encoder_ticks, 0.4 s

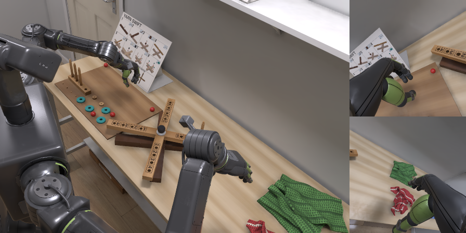R joints 86 66 -50 112 -104 97 -140, 459 -315 366, 0 0 -100, 100 0 0, 96, tips 15 -12 123, 21 106 124, 4 106 125, -13 107 122, -28 104 102. L joints 101 78 -101 120 56 -75 73, 462 376 204, 3 0 -100, -90 -43 -2, 25, tips 15 -27 124, 24 -67 126, 6 -67 125, -10 -40 66, -22 -39 59. Torso joints 433. Base. Camera 74 -659 1023, 39 63 -67, 89 -45 9
3025,2797,1482,3327,866,3157,455,96,15,-12,123,21,106,124,4,106,125,-13,107,122,-28,104,102,3200,2938,896,3418,2680,1200,2880,25,15,-27,124,24,-67,126,6,-67,125,-10,-40,66,-22,-39,59,433,0,0,2048

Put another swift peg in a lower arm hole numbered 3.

3025,2796,1482,3326,865,3157,455,96,15,-12,123,21,106,124,4,106,125,-13,107,122,-28,104,102,3177,3101,913,3424,2666,1209,2826,25,15,-27,124,24,-66,125,7,-67,125,-10,-40,66,-21,-39,59,433,0,0,2048
